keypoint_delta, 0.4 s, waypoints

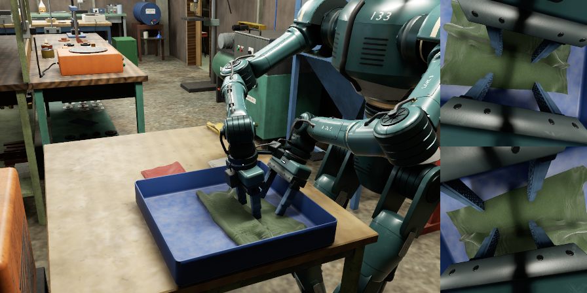R 79 498 851, 15 99 7, 41 1 -91, 63. L 136 498 879, -42 89 -17, -38 0 92, 84. Base. Camera 518, 1 37 93, 100 -2 0

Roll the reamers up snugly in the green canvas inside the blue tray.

R495501497496500499495500499 L499506499502502501502502501 B500500500
